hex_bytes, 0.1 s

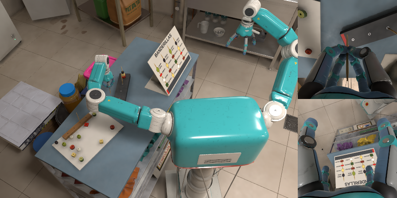R 457 877 1063, 0 100 0, -100 0 -3, 126, tips 0 -73 123, 72 0 123, 0 72 123, -72 0 123. L -311 1143 1031, 1 100 1, -32 0 95, 1, tips 0 7 124, 8 0 123, 0 -7 124, -7 0 123. Base. Camera 1313, -4 78 62, 100 5 0

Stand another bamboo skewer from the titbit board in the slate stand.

80080080080080080000080080080080080080080080080080080080071589782B8077FD7C0FFF800800800800800800800800800800800800800800800
